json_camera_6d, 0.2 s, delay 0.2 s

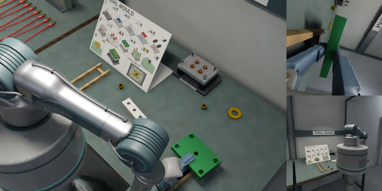R 175 235 1187, 79 -46 41, 3 -64 -77, 22. Base. Camera 1156, 0 -62 -79
{"arm": {"position": [0.175, 0.235, 1.187], "rotation": [-0.614, -0.621, 0.486, 0.034, -0.636, -0.771], "gripper": 0.022}, "base": [0.000, 0.000, 0.000]}

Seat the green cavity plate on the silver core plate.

{"arm": {"position": [0.178, 0.202, 1.183], "rotation": [-0.620, -0.617, 0.485, -0.001, -0.617, -0.787], "gripper": 0.000}, "base": [0.000, 0.000, 0.000]}
